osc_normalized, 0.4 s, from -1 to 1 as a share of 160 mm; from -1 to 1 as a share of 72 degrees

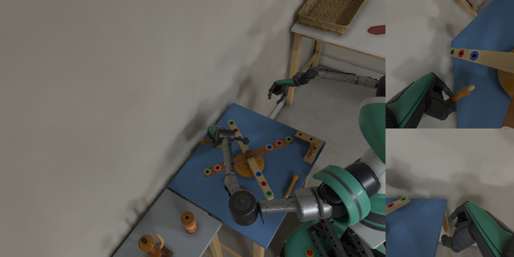R 663 -34 94, -17 63 -76, 97 25 -1, 21, tips 15 22 124, 15 73 126, 6 43 74, -10 40 66, -21 39 59. L 603 364 110, 16 39 -91, -83 54 9, 3, tips 15 -33 123, 16 -58 125, 7 -44 65, -9 -41 57, -21 -40 52. Base. Camera -185 711 1401, 57 -19 -80, -49 -86 -15

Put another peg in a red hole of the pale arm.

[0.000, 0.000, 0.000, 0.000, 0.000, 0.000, 0.57, 0.000, 0.000, 0.000, 0.000, 0.000, 0.000, 0.000, 0.000, 0.000, 0.000, 0.000, 0.000, 0.000, 0.000, 0.000, 0.024, -0.190, 0.199, 0.200, -0.102, 0.055, 1.00, 0.007, 0.000, 0.003, 0.000, 0.000, 0.000, 0.001, -0.007, -0.016, -0.004, -0.012, -0.009, -0.002, -0.006, -0.005, 0.000, 0.000, 0.000]
